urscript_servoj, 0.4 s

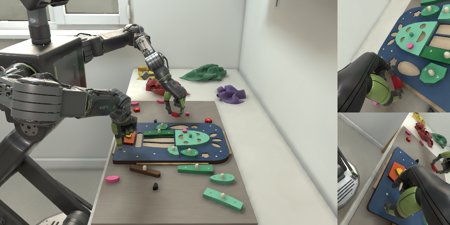R joints 109 44 -121 128 112 -35 -35, 302 -62 874, 0 0 -100, -19 98 0, 22, tips 15 21 124, 15 73 125, 7 44 73, -10 40 65, -22 39 59. L joints 97 67 -107 127 56 -55 53, 437 218 872, 0 1 -100, -95 32 0, 18, tips 15 -24 124, 15 -71 125, 6 -44 68, -10 -40 61, -21 -40 55. Torso joints 350. Base. Camera 646 -957 1433, -18 89 -43, 98 20 1
servoj([1.9082, 0.7735, -2.1095, 2.2393, 1.9587, -0.6050, -0.6093]) # right
rq_move(196) # right
set_thumb([0.015, 0.021, 0.124]) # right
set_index([0.015, 0.073, 0.125]) # right
set_middle([0.007, 0.044, 0.073]) # right
set_ring([-0.010, 0.040, 0.065]) # right
set_little([-0.022, 0.039, 0.059]) # right
servoj([1.6984, 1.1664, -1.8715, 2.2186, 0.9838, -0.9523, 0.9253]) # left
rq_move(207) # left
set_thumb([0.015, -0.024, 0.124]) # left
set_index([0.015, -0.071, 0.125]) # left
set_middle([0.006, -0.044, 0.068]) # left
set_ring([-0.010, -0.040, 0.061]) # left
set_little([-0.021, -0.040, 0.055]) # left
set_torso([0.350])
set_base([0.000, 0.000, 0.0000])

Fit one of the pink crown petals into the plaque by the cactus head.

servoj([1.9272, 1.1301, -2.1459, 2.2221, 2.0744, -0.8226, -0.9572]) # right
rq_move(195) # right
set_middle([0.007, 0.044, 0.074]) # right
set_ring([-0.010, 0.040, 0.066]) # right
set_little([-0.021, 0.039, 0.059]) # right
servoj([1.7213, 0.9569, -1.8735, 1.9881, 1.4317, -0.7407, 0.2374]) # left
rq_move(246) # left
set_thumb([0.016, -0.032, 0.123]) # left
set_index([0.016, -0.062, 0.124]) # left
set_middle([0.006, -0.044, 0.065]) # left
set_ring([-0.010, -0.041, 0.057]) # left
set_little([-0.021, -0.041, 0.052]) # left
